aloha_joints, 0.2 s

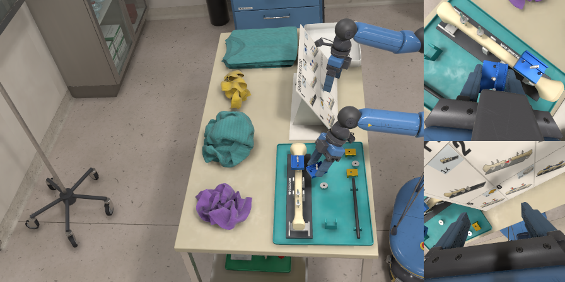R joints -28 20 98 2 -105 -144, 526 27 218, 18 14 -97, -12 -98 -16, 94. L joints 14 -2 103 -16 -71 29, 506 379 123, 42 37 -83, 66 -75 0, 45. Torso joints 831. Base. Camera 216 1498 1504, 36 -60 -71, -92 -36 -17
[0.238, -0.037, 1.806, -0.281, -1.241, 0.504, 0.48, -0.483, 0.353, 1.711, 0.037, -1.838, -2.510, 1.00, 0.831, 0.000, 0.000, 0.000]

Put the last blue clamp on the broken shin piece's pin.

[0.234, 0.021, 1.765, -0.362, -1.311, 0.663, 0.38, -0.483, 0.353, 1.712, 0.037, -1.838, -2.510, 1.00, 0.831, 0.000, 0.000, 0.000]
